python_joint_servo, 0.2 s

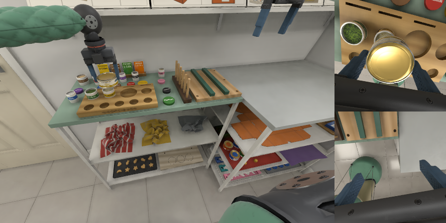R joints 16 119 5 115 124 -96 24, 505 -543 308, 0 0 -100, 0 -100 0, 110. L joints 108 33 -96 105 106 -90 63, 726 44 128, 0 0 -100, -14 -99 0, 83. Torso joints 481. Base. Camera 138 -32 398, 70 -25 -67, -34 -94 0
right.servo_j([0.277, 2.071, 0.085, 2.011, 2.172, -1.683, 0.426])
right.gripper.move(0.110)
left.servo_j([1.893, 0.577, -1.671, 1.825, 1.847, -1.579, 1.097])
left.gripper.move(0.083)
torso.move(0.481)
base.move(0.000, 0.000, 0.000)

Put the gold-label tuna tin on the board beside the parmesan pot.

right.servo_j([0.278, 2.071, 0.085, 2.012, 2.172, -1.682, 0.427])
left.servo_j([1.868, 0.499, -1.674, 1.793, 1.829, -1.551, 1.139])
left.gripper.move(0.074)
